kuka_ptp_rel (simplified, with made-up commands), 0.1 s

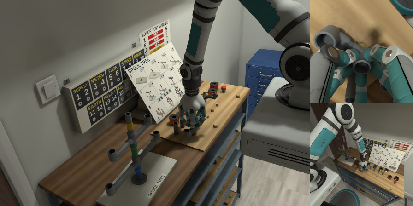R joints 19 44 118 0 18 -96, 474 -142 68, 0 0 -100, 22 98 0, 23, tips 0 -19 147, 19 -6 147, 12 16 147, -11 16 147, -18 -6 147. Torso joints 861. Base. Camera 12 757 767, 51 -70 -50, -84 -54 -10

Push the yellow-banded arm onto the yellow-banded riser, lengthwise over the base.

PTP_REL {A1 -0.02, A2 -0.31, A3 0.10, A4 0.01, A5 0.20, A6 0.02}
GRIP(5.7)
SET_thumb({thumb_x 0.0, thumb_y 4.4, thumb_z -2.7})
SET_index({index_x -5.9, index_y 1.6, index_z -4.5})
SET_middle({middle_x -3.8, middle_y -4.8, middle_z -4.5})
SET_ring({ring_x 3.8, ring_y -4.8, ring_z -4.5})
SET_little({little_x 5.4, little_y 1.7, little_z -4.5})
